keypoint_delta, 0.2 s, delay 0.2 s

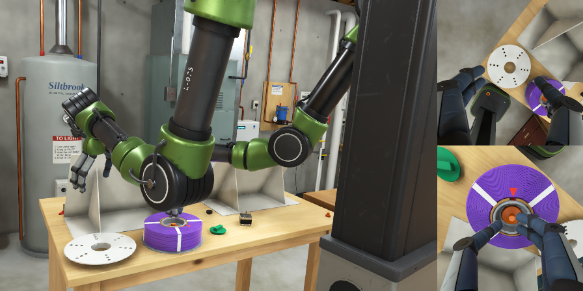R -104 423 1108, -6 100 4, -34 2 -94, 22, tips 0 -21 145, 12 18 147, -12 17 146. L -322 286 955, -20 95 23, 40 -14 91, 84, tips 0 51 146, 12 -50 147, -12 -50 147. Base. Camera 1379, 1 17 98, 100 -7 0

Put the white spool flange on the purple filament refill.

R631473493452484537460494535t500502500i500501500m500501500 L506601580526521466540500449t500501500i500500500m500500500 B500500500
